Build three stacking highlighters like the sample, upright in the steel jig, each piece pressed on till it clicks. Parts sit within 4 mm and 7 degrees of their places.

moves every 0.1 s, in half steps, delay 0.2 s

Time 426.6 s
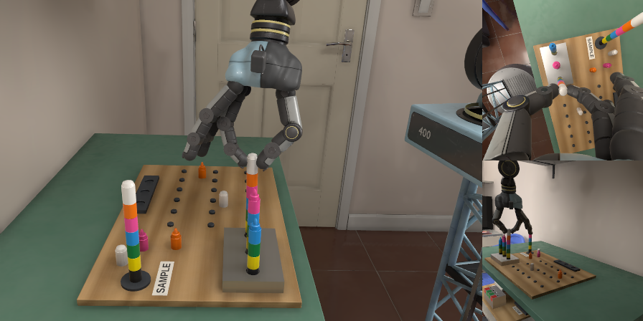C523 R508560402490596474403497524010t500482674i530595676m500516677r470595676e587403425

Rt500500499m500501500
Rt500500499
Rm500500499
Rt500498499m500502499
Rt500497500m500503500
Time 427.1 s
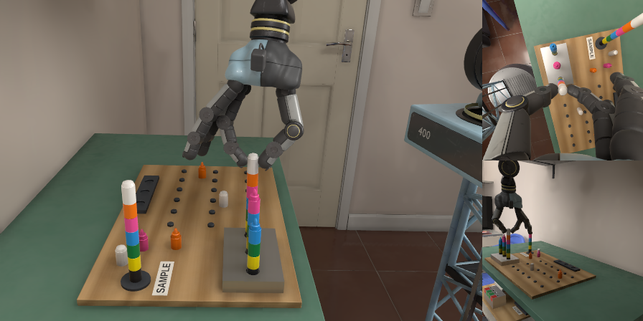C523 R508559402491596474403497524015t500480674i530595676m500518678r470595676e587403425

Rt500497500m500503500
Ri500506497m500503500r500505498
R500496500t500497501i500516491m500503500r500517491
R500478500t500497502i500517491r500520489
R498458500i500516490m500502501r500519488
R487446499502502500500i500515489r500514490
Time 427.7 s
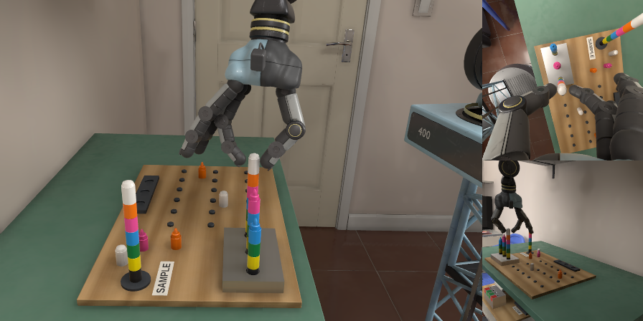C523 R508559402491596474403497524023t500476674i530604671m500523677r470605671e587403425

R472448496502508500500t500499501i500512491r500509492
R450478495503514497500r500506495
R435514494505518497500i500504497
R424548490505520497500
R422564490506522499500
